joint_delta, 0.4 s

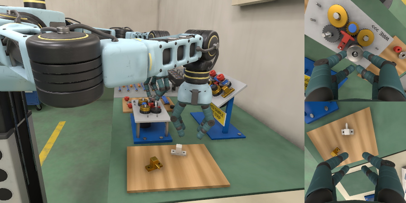R joints 81 59 -78 98 86 -94 59, 496 -290 136, 1 1 -100, 94 -35 0, 31, tips 19 -23 131, 19 24 131, -19 23 131, -19 -23 131. L joints 84 23 -84 94 85 -94 15, 461 42 126, -1 0 -100, -57 82 1, 33, tips 18 24 131, 19 -26 131, -19 -8 127, -19 9 127. Torso joints 727. Base. Camera 308 -759 392, 16 93 -34, 99 -16 3

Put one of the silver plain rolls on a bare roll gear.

R500500500500500500500499t500499500i500500501m500500500r500500500 L489500493498490511497485t500488497i500518495m500500500r500500500 B500500500
